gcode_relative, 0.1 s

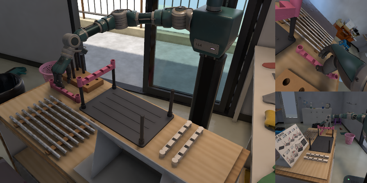R 616 -500 864, 0 1 -100, 99 13 0, 32, tips 15 24 125, 24 71 125, 6 71 125, -10 40 66, -22 39 60. Base. Camera 1190 411 1536, -65 -49 -58, -62 79 2

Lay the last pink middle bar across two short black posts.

G91 G1 X1.1 Y-2.8 Z-5.5 A0.0 B-0.1 C-1.7 S32.8
